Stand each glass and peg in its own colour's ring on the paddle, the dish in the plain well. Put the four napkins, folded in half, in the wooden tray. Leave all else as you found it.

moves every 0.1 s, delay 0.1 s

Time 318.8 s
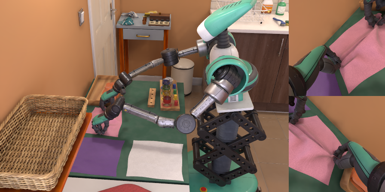C531 R451747616499600500401499490000t516545622i524558625m506560624r490543556l478542551e541688674 L448747567500600500596500471000t514461623i523452625m506447623r490457556l478459551e551714540

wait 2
Lt502485495
hold
Lm500503499
Lt502485494i497508497
hold
Lm499503499
hold
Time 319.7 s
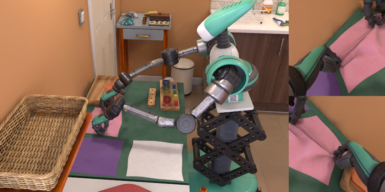C531 R451747616499600500401499490000t516545622i524558625m506560624r490543556l478542551e541688674 L448747567500600500596500471000t514461624i524452625m507447623r490457556l478459551e551714540

Lt503484495
Lm500503499
hold
Lt503484494i497509496m500504498
hold
R501503500 L499504500t503483494
R501502500 L499502500
R500498500e498494501 L499499500
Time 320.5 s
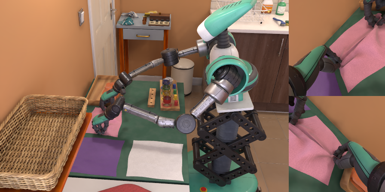C531 R452747616499600500401499490000t516545622i524558625m506560624r490543556l478542551e541688674 L448747567500600500596500471000t514460624i525452625m506448623r490457556l478459551e551714540

R500494500e497491502 L499495501
R500490500e498491502 L499491501
R501489500t501509497e498494502 L500489501t503485494
R501488500 L500488501
